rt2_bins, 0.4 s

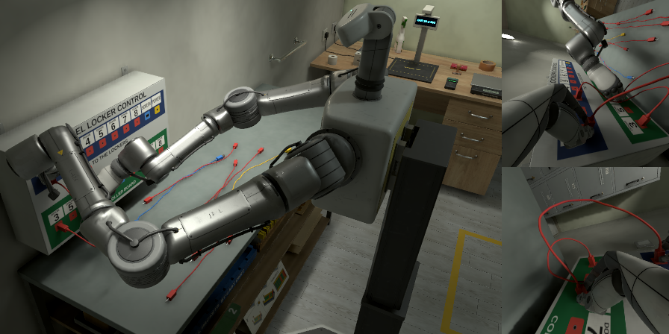R 757 272 175, 63 2 -77, 0 100 3, 1, tips 17 39 134, 17 64 135, 7 49 67, -11 46 60. L 756 380 342, 64 -3 -76, 1 100 -3, 1, tips 17 -40 133, 17 -64 135, 7 -49 67, -11 -47 60. Base. Camera -125 987 1028, 36 -75 -56, -89 -46 3

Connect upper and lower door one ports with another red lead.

0 128 128 128 128 128 128 255 123 97 144 122 157 144 127 127 135 128 126 134 129 128 128 128 128 128 255 124 158 143 122 98 145 128 128 128 128 128 128 127 128 128
